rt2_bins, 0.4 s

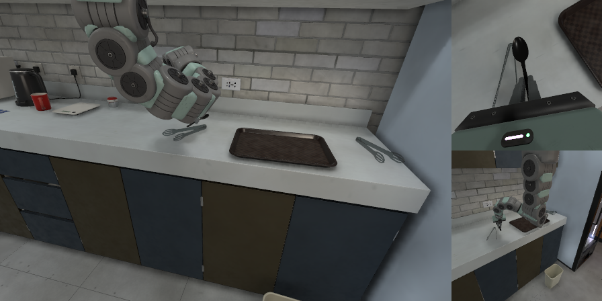R 597 18 95, 39 -10 -91, -26 -97 0, 10. Base. Camera -315 -313 438, 87 17 -46, 21 -98 4

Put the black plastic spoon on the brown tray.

0 132 63 128 129 128 83 255 128 128 128
